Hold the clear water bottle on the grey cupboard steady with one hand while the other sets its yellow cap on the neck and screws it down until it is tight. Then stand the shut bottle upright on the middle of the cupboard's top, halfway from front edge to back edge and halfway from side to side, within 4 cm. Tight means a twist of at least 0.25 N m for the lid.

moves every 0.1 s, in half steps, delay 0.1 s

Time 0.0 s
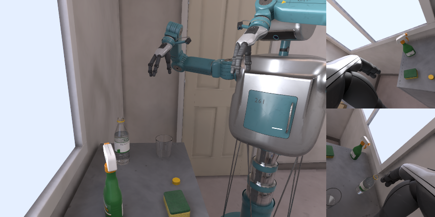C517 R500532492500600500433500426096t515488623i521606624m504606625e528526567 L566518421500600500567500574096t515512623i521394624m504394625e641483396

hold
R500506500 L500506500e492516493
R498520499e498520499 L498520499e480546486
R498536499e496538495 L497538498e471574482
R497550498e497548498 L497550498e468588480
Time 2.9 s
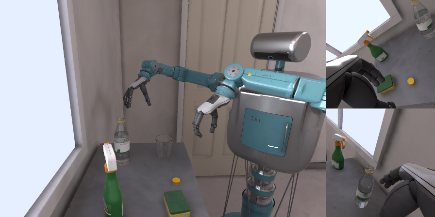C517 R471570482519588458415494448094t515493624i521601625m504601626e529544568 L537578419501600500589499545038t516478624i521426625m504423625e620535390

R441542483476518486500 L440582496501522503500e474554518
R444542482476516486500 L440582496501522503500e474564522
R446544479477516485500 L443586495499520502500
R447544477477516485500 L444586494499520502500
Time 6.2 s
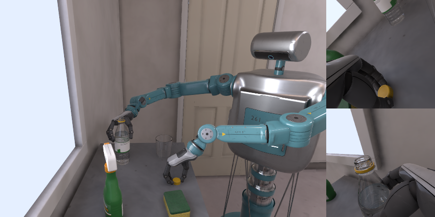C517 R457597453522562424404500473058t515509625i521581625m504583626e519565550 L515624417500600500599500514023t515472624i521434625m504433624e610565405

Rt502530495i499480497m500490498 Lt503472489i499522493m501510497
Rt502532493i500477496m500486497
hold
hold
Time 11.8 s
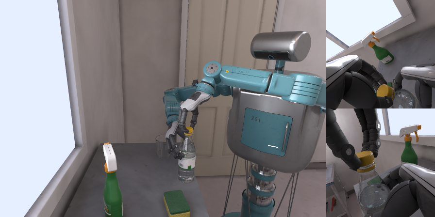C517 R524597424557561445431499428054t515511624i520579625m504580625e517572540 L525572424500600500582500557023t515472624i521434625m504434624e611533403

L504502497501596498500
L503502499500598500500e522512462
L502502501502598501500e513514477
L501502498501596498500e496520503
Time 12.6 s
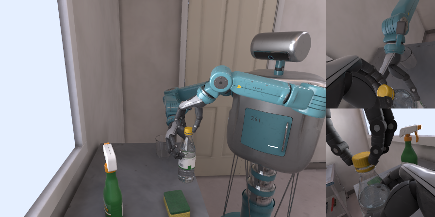C517 R524597423557561445431499428054t515511624i520579625m504580625e517572540 L526573423500600500577500437023t515472624i521434625m504434625e611538401

Lt500501500i500499500m500498500
L500502500497496501500t500501500i500498500m500497500e504492493
Rt501533493i500480496m501489498 L498500499497482501500t500502500i500497500m500497500e514488480
L498498499498460499500t500507500i500494500m500493500
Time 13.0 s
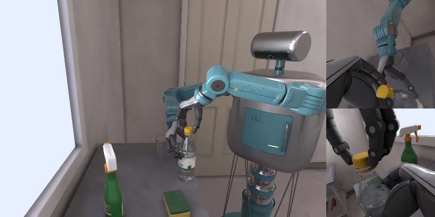C517 R524597423557561445431499428054t515511624i520579625m504580625e517572540 L526573424500600500573500432028t515475624i522432626m504431625e612537401

L498500499500434500500t500505500m500495500
L500500500500414500500i500497500m500498501
L502500501502406501500e522450489
L500500500502402501500e503474506
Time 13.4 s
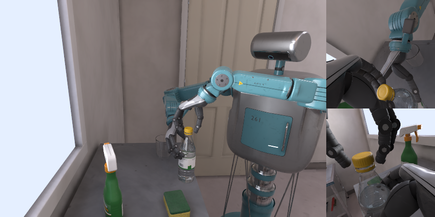C517 R524597423557561445431500428054t515511624i521579625m504580625e517572540 L526573423501600499599499483038t514480624i522427626m504426626e617529396

L497500501502402501500e489488524
L497498501500402500500t501494500i500506500m500505500e475492544
L498498499500402500500t501488500i500511500m500511500e465498558
L500498500499418502500t500493500i500507500m500506500
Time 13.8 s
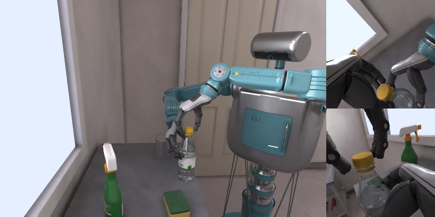C517 R524597423557561445431500428054t515511624i521579625m504580625e517572540 L525573423501600500590499543033t515477624i522430626m504429626e613527403

L500500500500454500500t501492499i499504499m501502499
L500500500498502499500t503481494i499510496m501503497
L500502500500552500500t504471489i499518493m501508496
L500500500500586500500t504470488i499520493m500509496
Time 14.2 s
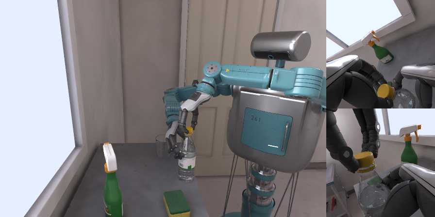C517 R524597423557561445431500428054t515511624i521579625m504580625e517572540 L525573423500600500580500560024t515472624i522433625m504434625e612528404

L501500498500598500500t503470488i498522492m500511496e529524441
L500500500500598500500
L502500501500598500500
L500500500503598499500m501510497e496536495
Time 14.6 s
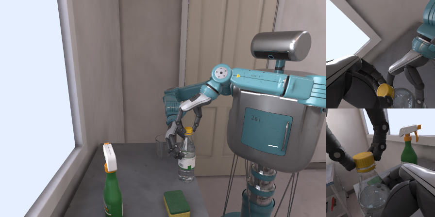C517 R524597424557561445431500428054t515511624i521579625m504580625e517572540 L525573423501600499600499496022t515471624i520433625m503435624e616535395

L499500497503596499500e481520521
L497500501502586501500t502481494i500514496m501506498
L499500502499562502500t500497499i500502499m500501499e470506545
L501500503499536502500t500501500i500499500m500499500
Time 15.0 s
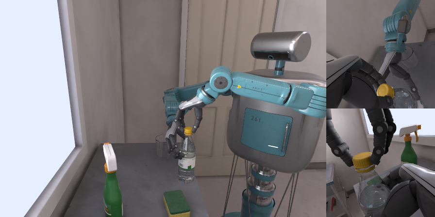C517 R524597423557561445431500428054t515511624i521579625m504580625e517572540 L525573423500600501578500438023t516472624i520433625m504435625e611538401

Lt500501500i500498500m500498500
L500500500500500500500t499501500i500498500m500498500
L500500500500486500500t499501500i500498500m500497500
L500500500500466500500t499506500i500495500m500494500e524486465
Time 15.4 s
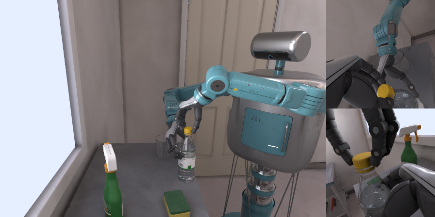C517 R524597424557561445431500428054t515511624i521579625m504580625e517572540 L525573423500600500573500432028t516475624i520430625m503432625e611538402

L501500498498438499500t499507500i500497500
L501500498500416500500t500505500
L500500500500406500500t500501500i501500500e522456485
L501500503502404501500m501500500e506464506
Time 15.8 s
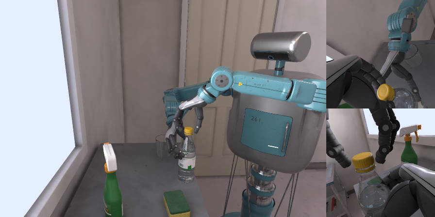C517 R524597423557561445431500428054t515511624i521579625m504580625e517572540 L525573423501600499598499480039t515481624i521427625m503427625e617530395

L499500502502404501500e491484520
L499498502502402501500t500495500i500503500m500503500
L497500501500402500500t500490500i500509500m500509500e465496558
L498498499499412502500t500488500i500511500m500511500
